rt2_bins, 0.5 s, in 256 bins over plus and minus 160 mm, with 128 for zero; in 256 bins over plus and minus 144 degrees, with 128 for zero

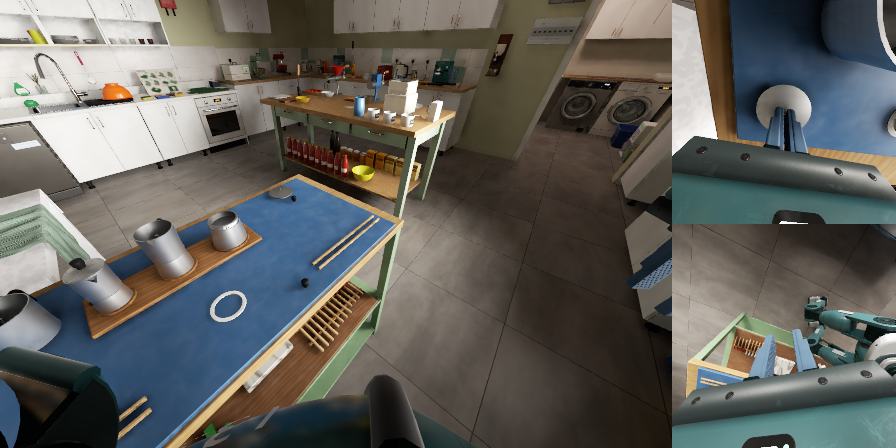R 331 -317 1092, -1 0 -100, -99 -11 1, 25. L 139 799 862, -1 0 -100, -57 -82 0, 4. Base. Head 11 39. Camera 114 16 1311, 77 15 -62, 19 -98 0

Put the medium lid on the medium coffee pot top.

0 128 128 128 128 128 128 198 128 128 148 128 128 128 255 128 128 128 128 128
